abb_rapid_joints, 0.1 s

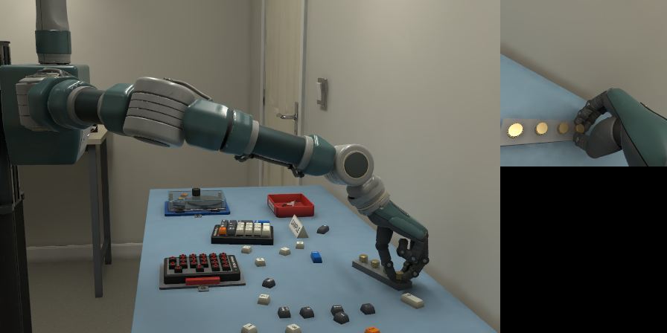R joints 93 52 -114 57 -88 37 -161, 701 -435 878, 0 0 -100, 99 -16 0, 8, tips 15 34 124, 24 58 126, 6 56 126, -10 43 56, -22 42 51. Torso joints 657. Base. Camera 297 -1285 1246, 15 97 -20, 99 -15 1
MoveAbsJ [93.5,52.1,-114.1,57.0,-88.1,37.5,-161.3], vmax, fine, tool0;
g_MoveTo 7.5;
Set_thumb [15.2,34.1,124.0];
Set_index [24.3,57.7,125.7];
Set_middle [5.9,55.5,125.5];
Set_ring [-10.1,43.2,55.7];
Set_little [-21.9,41.6,50.9];
Set_torso [656.7];
Set_base [0.0,0.0,0.0];

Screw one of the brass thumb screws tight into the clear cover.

g_MoveTo 0.0;
Set_thumb [16.2,42.2,121.3];
Set_index [22.3,51.7,123.7];
Set_middle [5.8,52.1,124.1];
Set_ring [-10.2,43.5,55.4];
Set_little [-21.5,41.6,50.9];
